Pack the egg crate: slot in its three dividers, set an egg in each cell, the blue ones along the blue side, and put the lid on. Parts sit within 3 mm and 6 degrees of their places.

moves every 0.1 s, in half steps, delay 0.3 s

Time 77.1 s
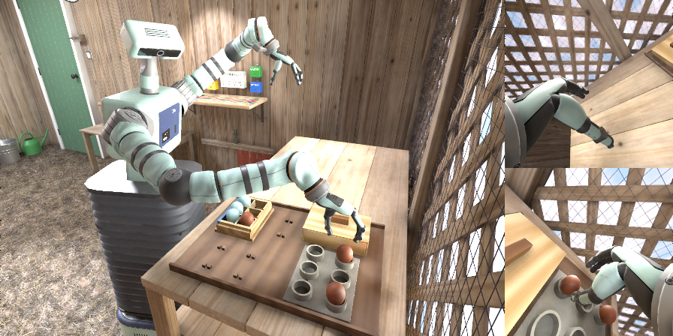C525 R552612392512599491586485452051t512508604i517572605m503571605e447580397 L528540520500600500401500514081t513510603i518411604m503410605e473513587

hold
hold
hold
hold
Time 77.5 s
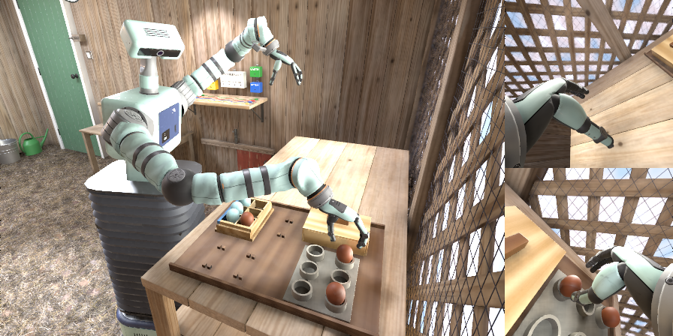C525 R553615391512599490586484452051t512508604i517572605m503571605e448581398 L527539519500600500401500514081t513510603i518411604m503410605e473513587

R494502500
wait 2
R494502500
hold
R493504499t501503500i500497500m500497500
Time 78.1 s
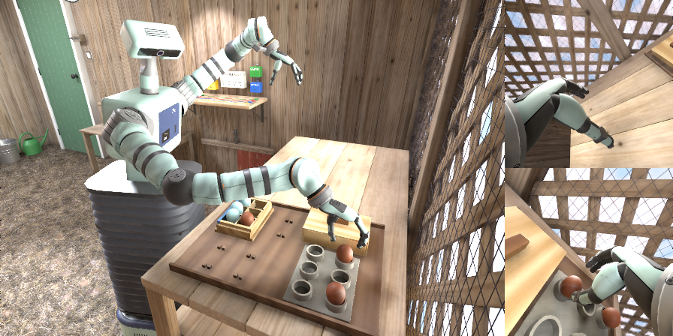C525 R553615391512599489586484452051t512508604i517572605m503571605e448581398 L528539519500600500401500514081t513510603i518411604m503410605e473513587

R492520497500502500500t501506500i500495500m500495500
R490538499i500495500
R492538500t500505500i500495500m500495500
R493530499t500504500i500495500m500495500
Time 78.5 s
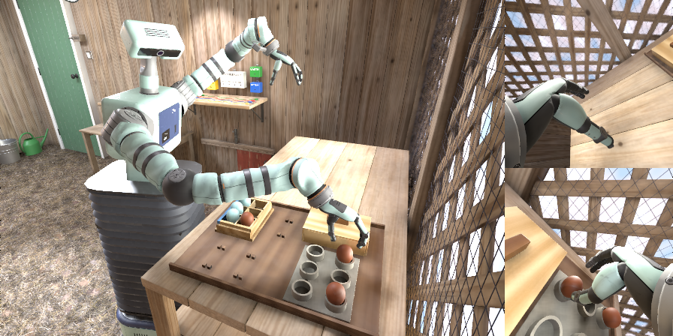C525 R553615392512599489586484452051t512508604i517571605m503571605e448581399 L528539519500600500401500514081t513510603i518411604m503410605e473513587

R493518499t500504500i500495500m500495500
Rt500504500i500495500m500495500
Rt500499500i500495500m501500500
Rt500502500i500498500m501499500
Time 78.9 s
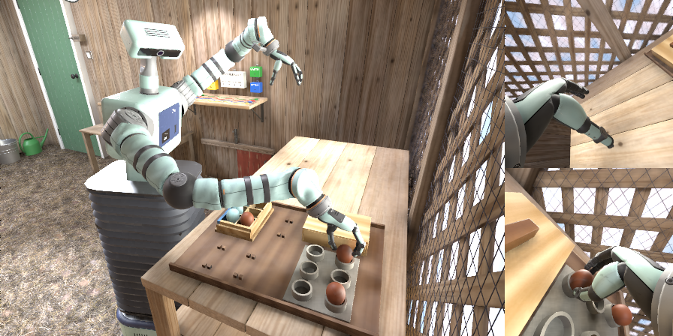C525 R553622392512599489586484451038t513514604i517565605m503564605e448584400 L528539519500600500401500514081t513510603i518411604m503410605e473513587

Rt500506499i500497499m500498499
R493500499m500497499
R493498499i500496499m500496499
R493492499t500504500i500497500
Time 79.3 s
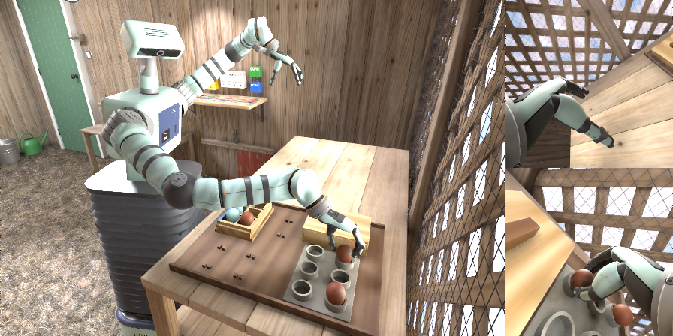C525 R553623392512599489586484451035t513515604i517562605m504563606e448584400 L528539519500600500401500514081t513510603i518411604m503410605e473513587

R492480500m500497500
R487466504
R472454520501494501500m500498500
R450448535503486503500
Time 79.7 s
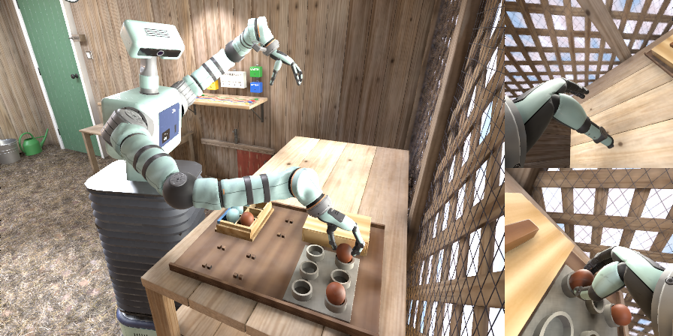C525 R553621392512599489586484451034t513515605i518562605m503562605e448584399 L528539519500600500401500514081t513510603i518411604m503410605e473513587

R433464546504476504500t501506499m500498499
R425482555503466506500t501508499i500496500m500496499e480496483
R421494559504462507500i500495499
R421500559506460509500
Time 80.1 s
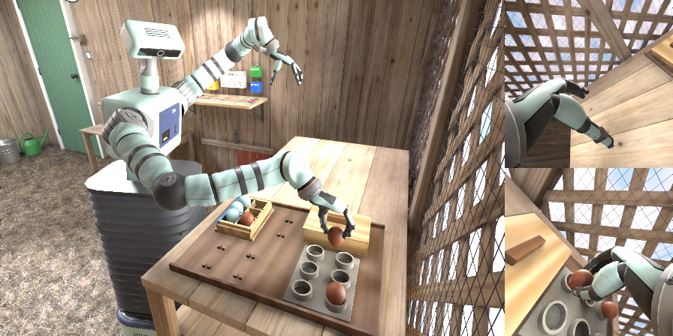C525 R546611398511599490589485458034t513515605i518562605m503562606e444582395 L528539520500600500401500514081t513510603i518411604m503410605e473513587

R421504559503460508500
R419504558503460508500
R419502558503460508500
R419502558503460508500
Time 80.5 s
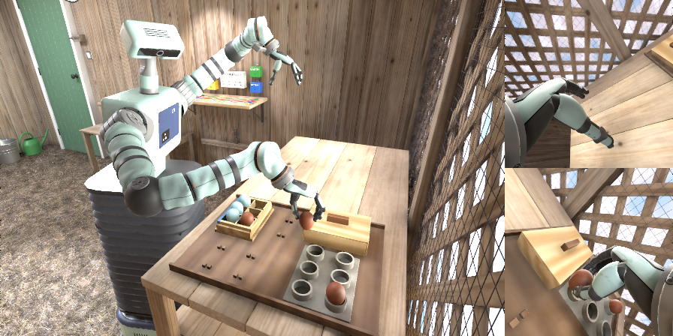C525 R530610412509599494598491485033t513516605i518561605m503561605e432580386 L528539519500600500401500514081t513510603i518411604m503410605e473513587

R419504558503460508500
R422504558501462507500
R426508554501470507500
R433512546501480507500
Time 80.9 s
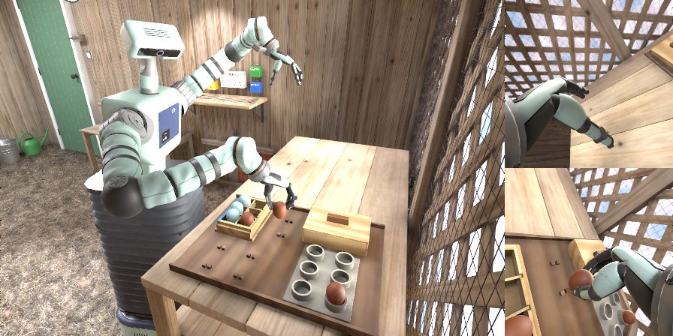C525 R515610424505600496599496511033t513516605i518561605m503561605e422577381 L528539519500600500401500514081t513510603i518411604m503410605e473513587

R452518531501490504500
R470520515
R484514504i500497500m501498500
Rt500506499i500498500
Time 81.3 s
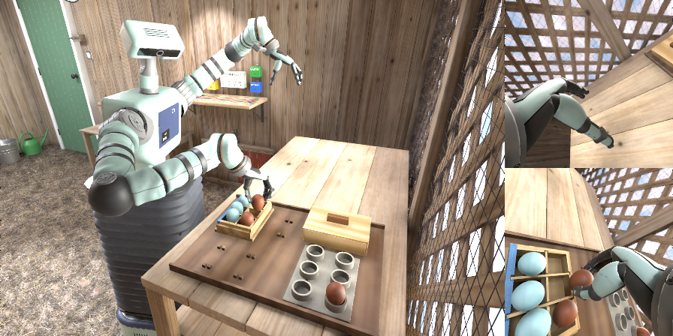C525 R498611438501600496594501534033t513516605i518561605m503561605e417575379 L528539519500600500401500514081t513510603i518411604m503410605e473513587

hold
Rm500497499
hold
hold
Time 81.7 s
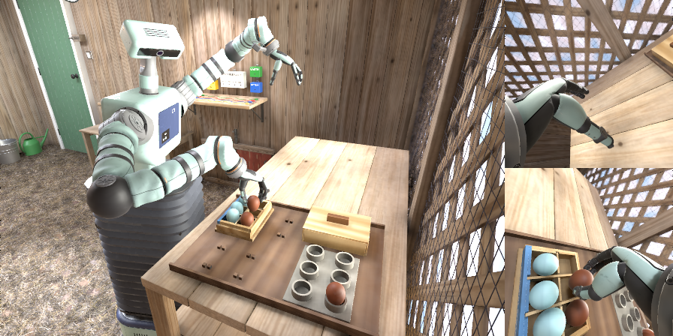C525 R496613440500600497594501535033t513516605i518562606m504562606e416576379 L528539519500600500401500514081t513510603i518411604m503410605e473513587

R494502491
hold
R494502491501500499500
hold
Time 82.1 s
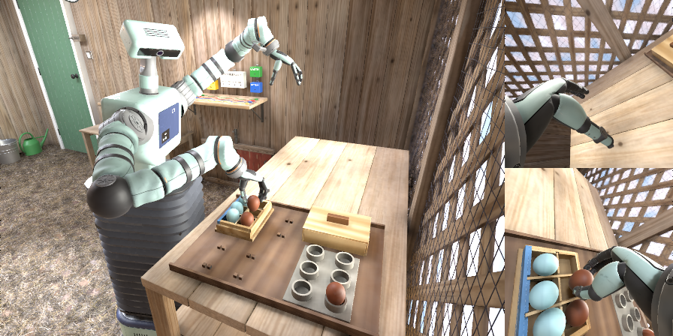C525 R496613440500600497594501535033t513516605i518562606m503562606e416576379 L528539519500600500401500514081t513510603i518411604m503410605e473513587

hold
hold
R500510492499500501500
R503520492499500504500
R500528494
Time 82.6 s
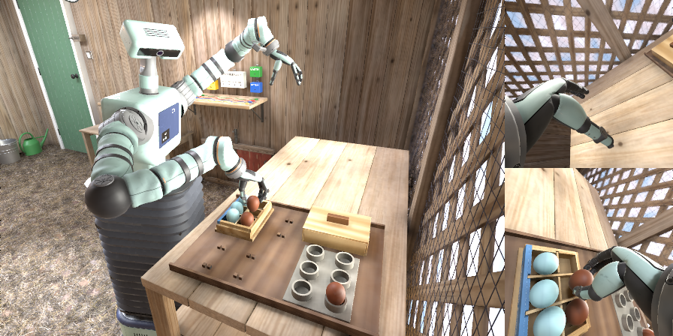C525 R496613439500600497594501535033t513516605i518562606m503562606e415576379 L528539519500600500401500514081t513510603i518411604m503410605e473513587

R497530494
R496526493
R494518494
R494512494
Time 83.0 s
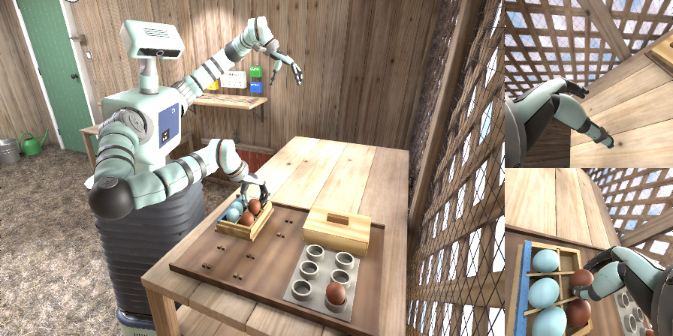C525 R497617439498600496594503535033t513516605i518562606m503562606e417578379 L528539519500600500401500514081t513510603i518411604m503410605e473513587

hold
R497504494
hold
hold
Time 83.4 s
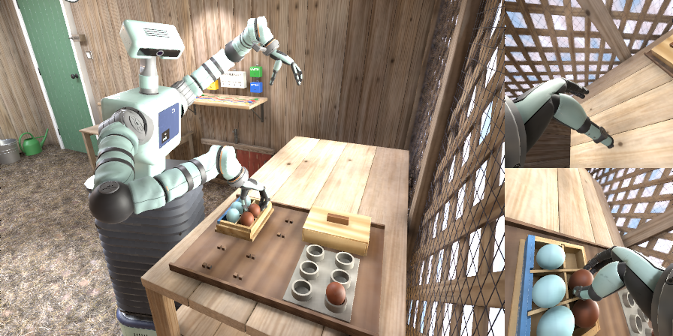C525 R496621439498600496594503535033t513516605i518562606m503562606e416580380 L528539519500600500401500514081t513510603i518411604m503410605e473513587

R497504494t500505499m500498499
R497504494500500500500t500502500i500499500m500499500
Rt500499500i500501500m500501500
Rt500499500i500502500m500502500
Rt500498500i500503500m500503500
R496502493t500498500i500503500m500503500
R496488493t500495500i500506500m500506500
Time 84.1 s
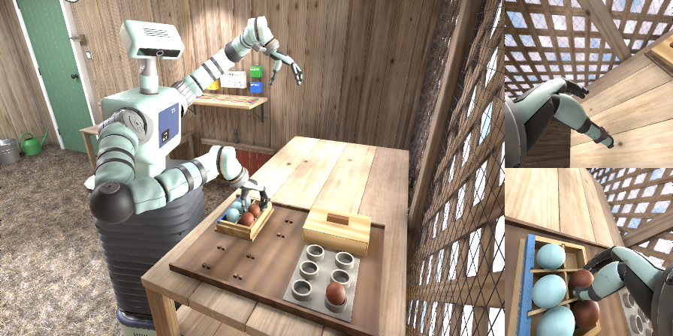C525 R497621439498600495593503535036t514514605i518562606m503562605e416580380 L528539519500600500401500514081t513510603i518411604m503410605e473513587

R499472490500502500500t500493500i500508500m500508500
R513464465500508500500t499495500
R530466434501514499500
R544482408501528499500m500501500
R551496393501540499500
